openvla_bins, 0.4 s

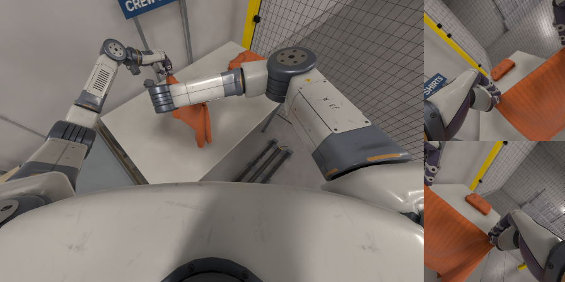R -50 -183 592, 21 16 97, 54 -84 2, 0, tips 15 40 125, 21 51 126, 5 51 125, -13 47 122, -28 49 109. L -200 -319 660, 29 23 93, -74 67 7, 0, tips 16 -39 124, 22 -51 126, 8 -50 126, -13 -47 121, -28 -49 110. Base. Head 0 63. Camera 1624, 0 -45 -89

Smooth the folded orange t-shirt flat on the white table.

128 120 109 137 134 125 0 128 128 128 128 128 128 128 128 128 128 128 128 128 128 128 128 119 108 135 137 125 0 128 128 128 128 128 128 128 128 128 128 128 128 128 128 128 128 128 128 128 128
